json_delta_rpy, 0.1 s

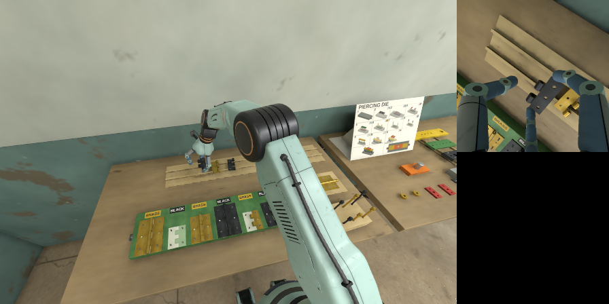R 586 233 930, -1 33 -94, 3 -94 -33, 71, tips 0 -37 145, 43 20 146, -43 20 146. Base. Head -12 46. Camera 51 194 1538, 68 -14 -72, -20 -98 0

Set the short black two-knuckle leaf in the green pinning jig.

{"arm": {"position": {"x": -14.7, "y": 5.7, "z": 0.4}, "grip": 0.40}}
